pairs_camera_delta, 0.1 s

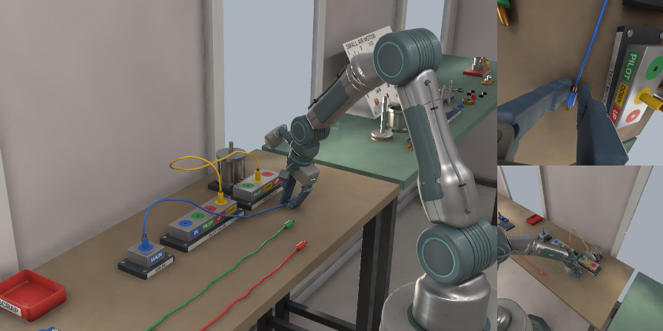R 105 94 1836, -20 75 63, -60 -60 53, 17. Camera 1664, 0 -92 -39

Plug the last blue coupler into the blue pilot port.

position x=+0 y=+3 z=+1 rotation rx=+0.1 ry=+0.0 rz=+0.0
